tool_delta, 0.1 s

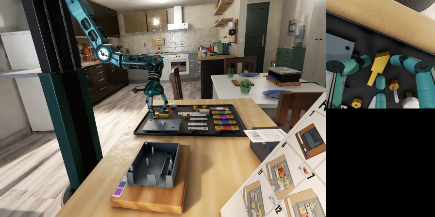R -61 319 887, 0 100 0, 32 0 95, 43, tips 0 -30 152, 26 15 152, -26 15 152. Base. Camera 1154, -2 33 95, 100 7 0

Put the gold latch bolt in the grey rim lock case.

R500500511500499500501t500500500i500500500m500500500
